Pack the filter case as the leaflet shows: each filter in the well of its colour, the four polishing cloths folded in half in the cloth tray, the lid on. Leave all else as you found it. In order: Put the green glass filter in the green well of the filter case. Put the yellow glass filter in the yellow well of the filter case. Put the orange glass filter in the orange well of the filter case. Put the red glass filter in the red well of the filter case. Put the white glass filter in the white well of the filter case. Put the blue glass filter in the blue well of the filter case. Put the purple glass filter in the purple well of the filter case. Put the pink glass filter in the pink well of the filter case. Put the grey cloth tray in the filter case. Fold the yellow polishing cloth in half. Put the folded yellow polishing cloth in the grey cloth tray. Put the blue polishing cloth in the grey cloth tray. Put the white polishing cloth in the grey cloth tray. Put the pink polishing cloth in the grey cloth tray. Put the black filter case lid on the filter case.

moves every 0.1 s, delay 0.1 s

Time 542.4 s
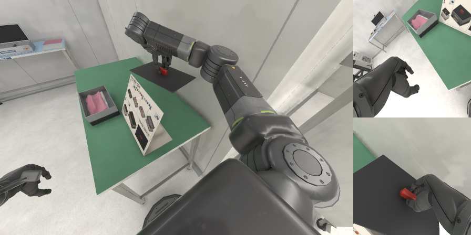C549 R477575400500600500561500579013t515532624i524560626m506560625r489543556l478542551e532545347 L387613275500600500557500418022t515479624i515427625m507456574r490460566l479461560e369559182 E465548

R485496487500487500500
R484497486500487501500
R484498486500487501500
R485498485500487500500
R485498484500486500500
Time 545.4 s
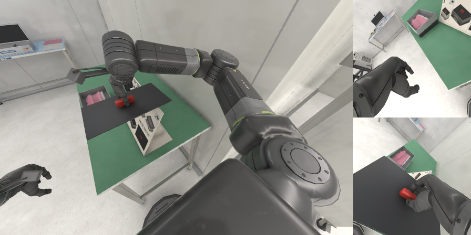C549 R446576340500600500439500579013t516532624i524561626m506560625r489543556l478542551e533548348 L387614275500600500557500418022t515479624i515427625m507456574r490460566l479461560e370559182 E465548

hold
hold
hold
B500503497
B499508492
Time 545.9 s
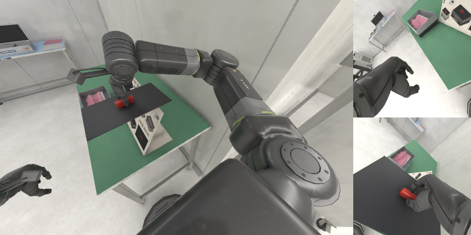C549 R446576340500600500438499579013t516532624i524561626m506560625r489543556l478542551e533548348 L387614275500600500557500418022t515479624i515427625m507456574r490460566l479461560e370559182 E465548

B498513485
B498519479
B498524473
B498530467
B497535461
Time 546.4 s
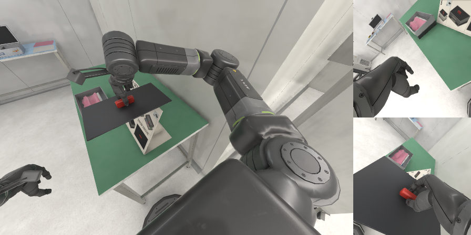C549 R446576340499600500438499579013t516532624i524561626m506560625r489543556l478542551e533548346 L387613275500600500557500418022t515479624i515427625m507456574r490460566l479461560e367559182 E465548

Rt501516495i499490497 B497540455
B497543451
R500498498 B497548446
B496552441
B496555437
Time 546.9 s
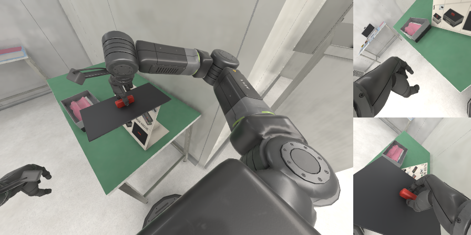C549 R446576340499600500438499579013t514532624i524560626m506561625r489543556l478542551e533548348 L387613275500600500557500418022t515479624i515427625m507456574r490460566l479461560e369559182 E465548

B497559434
B497562431
B497564429
B497565427
B497567425
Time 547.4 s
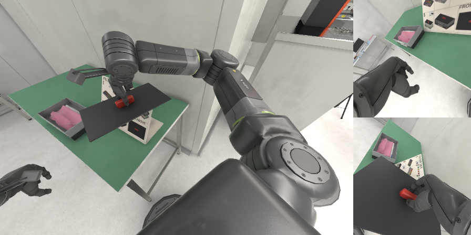C549 R446576340499600500438499579013t514532624i524560626m506561625r489543556l478542551e533548345 L387613275500600500557500418022t515479624i515427625m507456574r490460566l479461560e365559183 E465548

B496568423
Rt504516495i498491497m501494498 B496568423
B497569423
B497569423
B497567425
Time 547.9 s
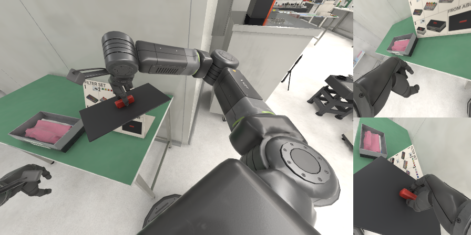C549 R446576340499600500438499579013t515532624i524560626m507561625r489543556l478542551e533548348 L387613275500600500557500418022t515479624i515427625m507456574r490460566l479461560e369559182 E465548

B497566425
B497564428
B497561431
B497559433
B497555438
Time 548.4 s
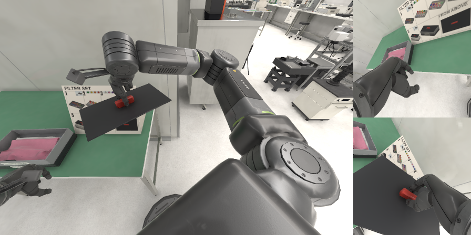C549 R446576340500600501438499579013t515532624i524560626m507561625r489543556l478542551e533548349 L387613275500600500557500418022t515479624i515427625m507456574r490460566l479461560e369559183 E465548

B496552441
B496548446
B497545450
B497540455
B497535461
